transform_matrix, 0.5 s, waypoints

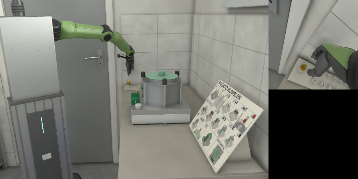R 242 -791 899, 1 0 -100, 81 -59 1, 44, tips 15 17 124, 23 77 125, 6 76 125, -10 41 66. Base. Camera -1410 222 1360, 80 -52 -30, -54 -84 -2
matrix: 0.587 0.809 0.008 0.242 0.809 -0.587 -0.004 -0.791 0.001 0.008 -1.000 0.899; gripper: 0.044; thumb: 0.015 0.017 0.124; index: 0.023 0.077 0.125; middle: 0.006 0.076 0.125; ring: -0.010 0.041 0.066
base: 0.000 0.000 0.000

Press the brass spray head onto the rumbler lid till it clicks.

matrix: 0.726 0.685 0.059 0.251 0.688 -0.723 -0.062 -0.790 0.000 0.086 -0.996 0.874; ring: -0.010 0.040 0.066
